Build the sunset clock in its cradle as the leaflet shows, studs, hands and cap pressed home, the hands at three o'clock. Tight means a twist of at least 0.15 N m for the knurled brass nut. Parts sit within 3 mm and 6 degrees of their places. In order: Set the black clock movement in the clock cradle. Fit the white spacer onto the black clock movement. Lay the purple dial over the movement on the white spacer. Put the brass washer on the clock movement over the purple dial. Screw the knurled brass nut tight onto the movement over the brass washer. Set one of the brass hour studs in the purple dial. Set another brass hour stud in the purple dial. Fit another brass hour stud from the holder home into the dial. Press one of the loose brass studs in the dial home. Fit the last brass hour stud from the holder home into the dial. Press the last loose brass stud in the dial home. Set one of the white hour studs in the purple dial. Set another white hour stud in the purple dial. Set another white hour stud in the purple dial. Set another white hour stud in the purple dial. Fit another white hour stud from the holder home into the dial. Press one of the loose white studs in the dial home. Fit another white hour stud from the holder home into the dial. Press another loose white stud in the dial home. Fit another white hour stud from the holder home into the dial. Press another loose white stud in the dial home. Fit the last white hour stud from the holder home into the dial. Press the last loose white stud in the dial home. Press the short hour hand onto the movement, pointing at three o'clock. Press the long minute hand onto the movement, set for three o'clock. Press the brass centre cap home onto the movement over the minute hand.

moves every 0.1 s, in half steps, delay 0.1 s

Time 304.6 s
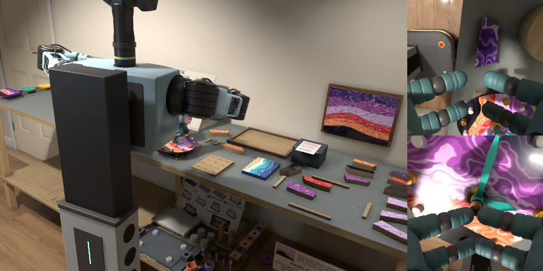C522 R473646596492600499594507467002t519492607i519510607m481505607r481495607e531590542 L428631607500600500542500591014t519515609i519485609m481485609r481515609e355563590

R502516496
R502510496
R502502496
R502496496
R502496496
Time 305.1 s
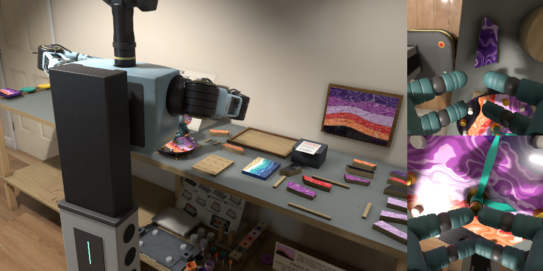C522 R473646596492600499594507467002t519491608i519510607m481505607r481495607e531590542 L428631607500600500542500591014t519515609i519485609m481485609r481515609e355563590

hold
hold
Rt500506496i500491494m500493495r500507495
R500498497t500502498i500497498m500497498r500502498
R500496497t500499500i500501500m500501500r500499500
R502494496t500497500i500504500m500503500r500497500
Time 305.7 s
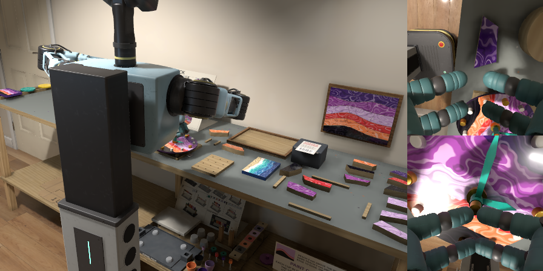C522 R473645596492600498594507467002t519491609i519510608m481506608r481494608e531589542 L428631607500600500542500591014t519515609i519485609m481485609r481515609e355563590

R507478492t500494500i500506500m500505500r500495500
R516462488t500492500i500507500m500510500r500490500
R543454471i500505501m500509501r500491501
R574456455m500507501
R595466440i500502501
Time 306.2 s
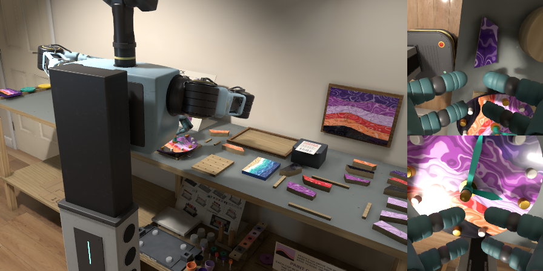C522 R479638592492600498594507467018t519483609i519517609m481516609r481484608e538587538 L428631608500600500542500591014t519515609i519485609m481485609r481515609e355563590

R605476433r500498501
R609484429
R609486429
R609488432
R609488432
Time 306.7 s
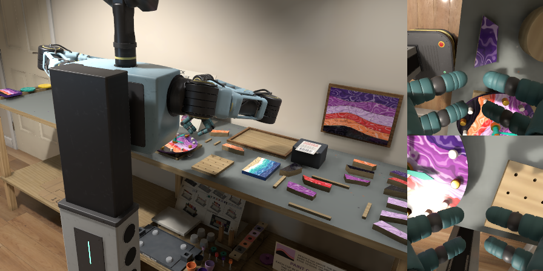C522 R503634577491600499594508467019t519482609i519518609m481517609r481482609e557584519 L428631607500600500542500591014t519515609i519485609m481485609r481515609e354563590

R609488432
R608488430
R606488431
R602488435
R586490445
